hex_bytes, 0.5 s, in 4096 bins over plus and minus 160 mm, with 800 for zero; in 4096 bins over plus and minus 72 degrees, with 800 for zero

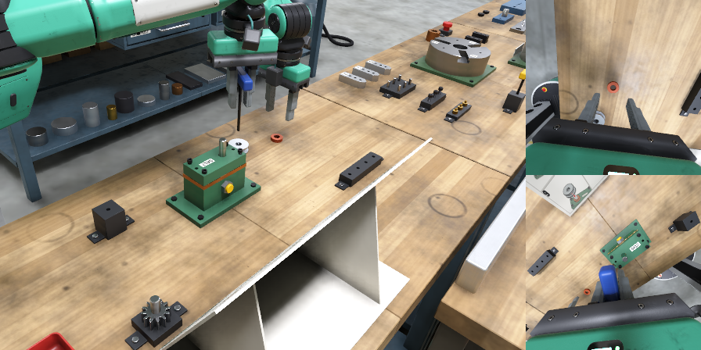R -14 373 750, 0 100 0, -94 0 -33, 17. L 77 499 961, 0 100 0, 75 0 -66, 50. Camera 580, 4 58 81, 100 -7 0

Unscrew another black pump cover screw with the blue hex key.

7B08378167FB800E21FFF8008008008008008008BA
